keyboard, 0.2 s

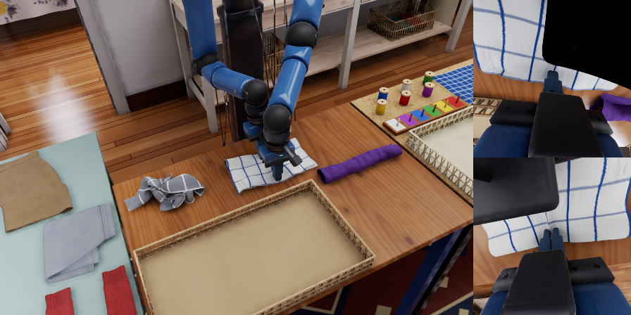R 27 856 890, 7 98 -17, -93 1 -36, 6. L 64 858 791, 0 100 -1, 93 0 36, 0. Base. Camera 872, -5 70 72, 100 7 0

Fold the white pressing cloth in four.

-
